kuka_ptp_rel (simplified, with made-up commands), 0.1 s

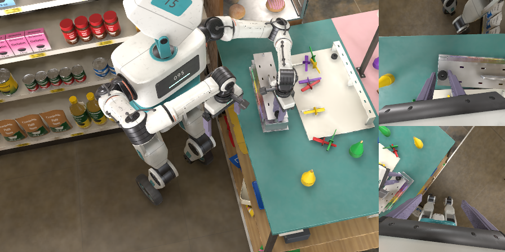R joints 122 10 -89 90 -59 96 -98, 373 14 367, 0 0 -100, 0 -100 0, 128. L joints 45 62 -43 117 74 -103 113, 396 314 121, 0 0 -100, -93 38 0, 38. Torso joints 375. Base. Camera 964 -540 1728, -42 29 -86, 64 76 -6

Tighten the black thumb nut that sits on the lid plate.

L: PTP_REL {A1 -0.70, A2 -0.50, A3 0.97, A4 0.16, A5 -0.66, A6 -0.70, A7 12.10}
